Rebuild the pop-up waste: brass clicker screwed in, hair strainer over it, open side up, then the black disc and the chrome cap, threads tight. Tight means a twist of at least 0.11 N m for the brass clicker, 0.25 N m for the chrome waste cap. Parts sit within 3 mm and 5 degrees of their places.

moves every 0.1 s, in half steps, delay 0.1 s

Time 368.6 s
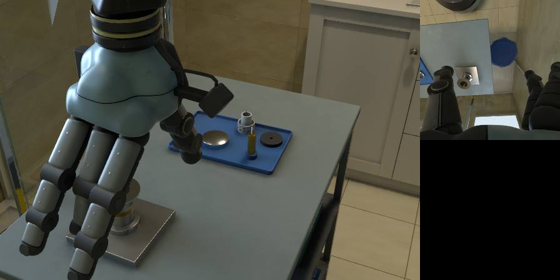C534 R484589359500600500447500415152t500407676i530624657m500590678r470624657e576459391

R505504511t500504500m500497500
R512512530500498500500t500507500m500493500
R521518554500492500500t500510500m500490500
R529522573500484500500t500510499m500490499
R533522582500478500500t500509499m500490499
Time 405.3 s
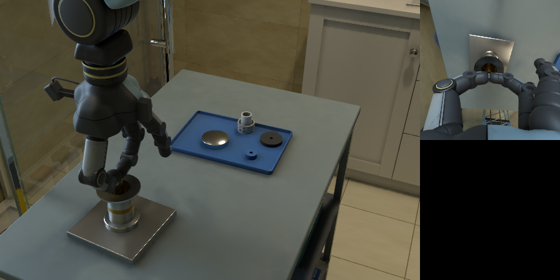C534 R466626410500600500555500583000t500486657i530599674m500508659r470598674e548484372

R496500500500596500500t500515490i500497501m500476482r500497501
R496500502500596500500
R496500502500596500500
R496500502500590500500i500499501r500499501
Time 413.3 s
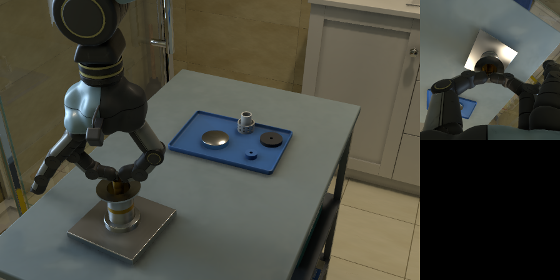C534 R465626410500600500402500522002t500483658i530612666m500509659r470613667e552482398

R498500501500600500500
R498502501501600502500t500510495i500498502m500489494r500499500
R500502500503602501500t500510494i500498502m500488493r500496503
R498502501502600499500t500511494i500497502r500495504
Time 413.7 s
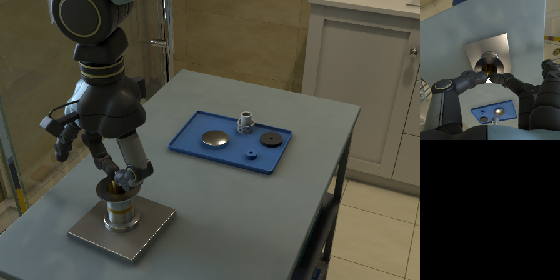C534 R465626410500600500453500588002t500484658i530610668m500509659r470614666e550482388

R498502501500600500500m500487492r500494504
R498500501503600501500t500511493i500498501m500486491r500497502
R500502500503600501500
R500502500503600501500t500512493i500498501m500485491r500498501
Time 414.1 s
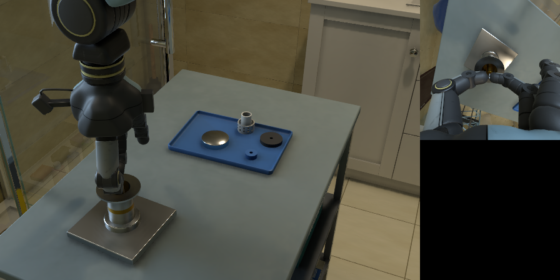C534 R465626410500600499525501597002t500484658i530608670m500509659r470610669e548483378

R500500500502600499500i500497502m500484490
R500500500502598499500t500513492i500497502m500483489r500497502
R500502500502596499500t500514491i500497502m500481488r500497502
R500500500502596499500t500512493m500481488r500497502
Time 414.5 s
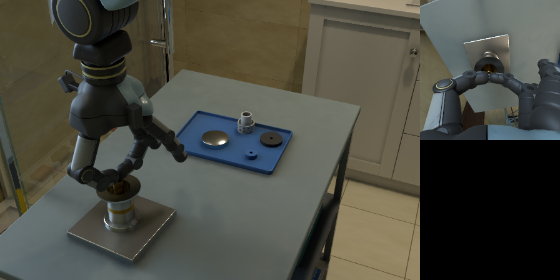C534 R465626410500600500584500555000t500486657i530604672m500508659r470606671e547486368

R500500500500596500500i500498501m500480488
R500500500500588500500t500513493i500498501m500480487r500498501
R500500500500574500500t500513492i500497501m500479486
R498500501502558499500
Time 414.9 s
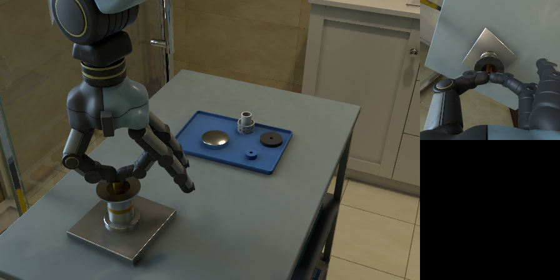C534 R465626409500600500600500502000t500487657i530602673m500508659r470604672e545489360

R500500500500542500500t500514492i500498501m500477485r500498501
R500500500500524500500
Rt500514491i500498501m500476483r500497502
hold
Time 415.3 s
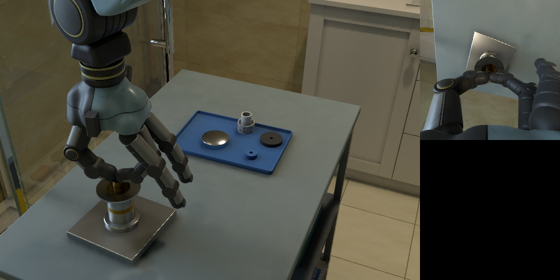C534 R465626409501600500598499481000t500487657i530599674m500508659r470601674e544491357

R501500502501500502500t500515490i500497502m500475482r500497501
hold
Rt500516490i500497502m500474481
Ri500497501r500496501
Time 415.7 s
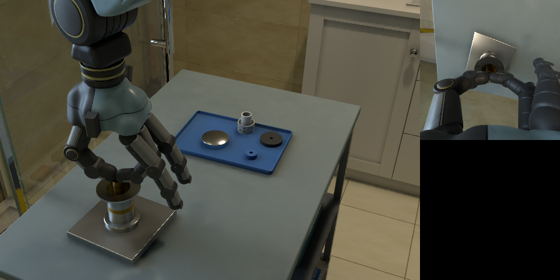C534 R465626409500600500598500481000t500487657i530596676m500508659r470598675e544491357

hold
R500500500500504500500
R500500500498520501500
R500500500499530503500
R500500500501520502500
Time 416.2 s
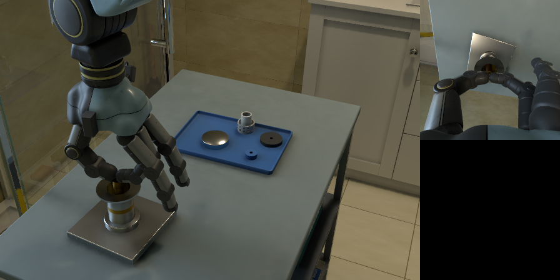C534 R465626409500600500595500469000t500487657i530595676m500508659r470595676e544492356

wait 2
Rt500510494m500482488
Rt500502499m500495498
Rt500499500m500499500
Rm500501500
Rt500499500
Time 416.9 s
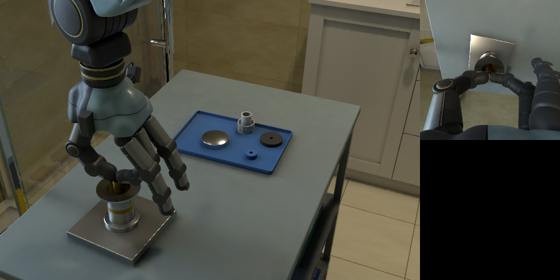C534 R465626409500600500594500467002t500485658i530595676m500510660r470595676e544492355

Rm500501499
Rt500496499i500504498m500504499r500504498
Rt500492500i500514493m500509500r500513493
Rt500489500i500520489m500512500r500516491
Rt500493500i500519488m500508500r500520488
Rt500498500i500515489m500504500r500513492
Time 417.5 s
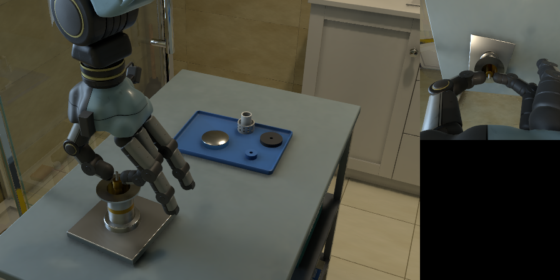C534 R465626409500600500594500467020t500477658i530611668m500520660r470608669e544492355

Ri500510492r500509493
Ri500506495r500508494
Ri500503497
Ri500502498
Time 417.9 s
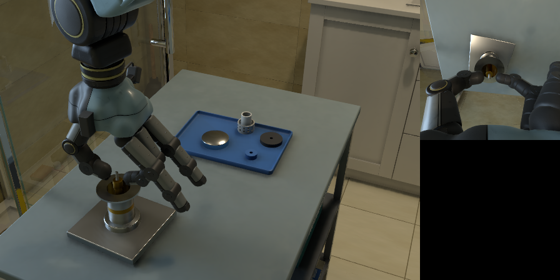C534 R465626409500600500594500467022t500476658i530623659m500522660r470623658e544492355

hold
hold
R501500502500468500500
R501500502500436500500
